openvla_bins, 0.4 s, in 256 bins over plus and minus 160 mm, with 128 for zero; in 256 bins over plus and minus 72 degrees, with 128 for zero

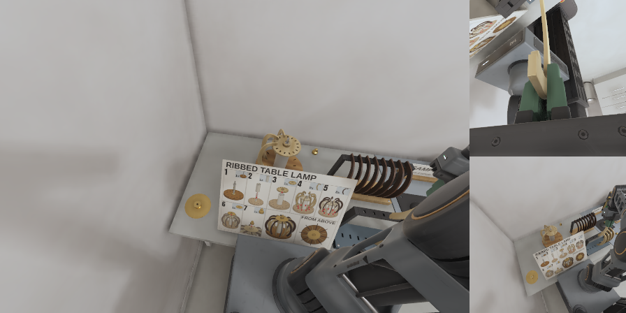R 458 90 405, -15 77 63, 80 46 -38, 4. Base. Camera 737, 0 -62 -79

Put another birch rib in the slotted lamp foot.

92 73 186 129 133 134 1 128 128 128
